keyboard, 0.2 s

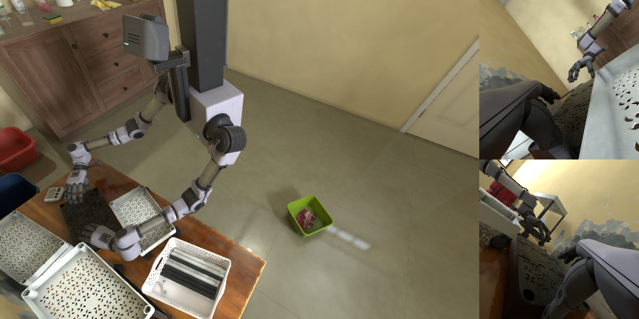R -719 1037 577, 13 79 -60, 17 -62 -77, 96, tips 14 -15 122, 26 106 124, 5 106 125, -16 106 122, -39 101 104. L -559 1037 386, -57 79 23, 73 61 -30, 96, tips 14 15 122, 26 -105 124, 5 -106 125, -16 -106 122, -40 -102 103. Base. Camera 1426, 6 76 64, 100 -8 0

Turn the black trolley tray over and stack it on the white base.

R> d3 r13 k2 j3 L> d2 r13 w1 k2 j3 x4 thumb -1 0 -1
